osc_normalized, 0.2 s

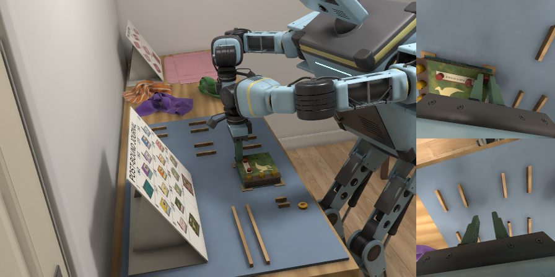R 386 -305 104, 1 0 -100, 31 95 0, 28. L 477 -78 49, 1 0 -100, -31 -95 -1, 13. Base. Camera 1072 1084 763, -35 -83 -44, -90 43 -9

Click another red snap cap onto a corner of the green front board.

[0.000, 0.000, 0.000, 0.000, 0.000, 0.000, 0.48, 0.000, -0.001, 0.027, 0.000, 0.000, 0.000, 0.87, 0.000, 0.000, 0.000]
